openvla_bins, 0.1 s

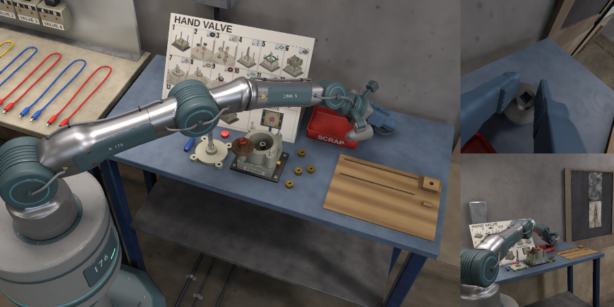R 463 -88 1435, 82 28 49, 19 68 -71, 25. Base. Camera 1055, -1 -67 -75

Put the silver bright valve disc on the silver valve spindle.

124 120 117 127 131 132 42 128 128 128
